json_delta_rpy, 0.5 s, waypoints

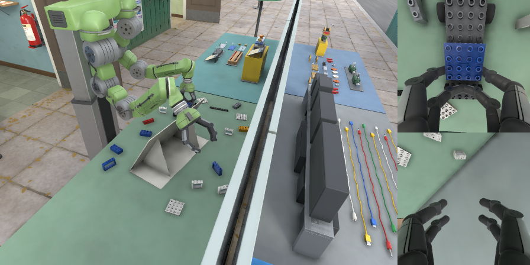R 560 -500 279, 63 -39 -67, 73 59 35, 60, tips 18 -38 146, 18 38 147, -18 38 147, -18 -38 147. L 411 176 46, 1 -2 -100, -97 25 -2, 56, tips 18 36 146, 18 -36 146, -18 -5 139, -18 5 139. Base. Camera 573 -1213 880, -4 79 -61, 100 9 5

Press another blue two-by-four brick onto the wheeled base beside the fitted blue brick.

{"right": {"position": {"x": 2.6, "y": 0.6, "z": -0.8}, "rotation": {"roll": -0.1, "pitch": 0.1, "yaw": 0.0}, "thumb": {"thumb_x": 0.0, "thumb_y": -0.2, "thumb_z": 0.0}, "index": {"index_x": 0.0, "index_y": 0.3, "index_z": 0.0}, "middle": {"middle_x": 0.0, "middle_y": 0.3, "middle_z": 0.0}, "ring": {"ring_x": 0.0, "ring_y": -0.3, "ring_z": 0.0}}, "left": {"position": {"x": -0.4, "y": 0.5, "z": -3.1}, "rotation": {"roll": 0.6, "pitch": 0.4, "yaw": 0.2}, "grip": 0.33, "thumb": {"thumb_x": 0.0, "thumb_y": -40.5, "thumb_z": -14.9}, "index": {"index_x": 0.0, "index_y": 54.0, "index_z": -24.6}, "middle": {"middle_x": 0.0, "middle_y": 20.7, "middle_z": -12.4}, "ring": {"ring_x": 0.0, "ring_y": -20.7, "ring_z": -12.4}}, "base": {"forward": 0.2, "left": 0.0, "turn_left": 0.0}}
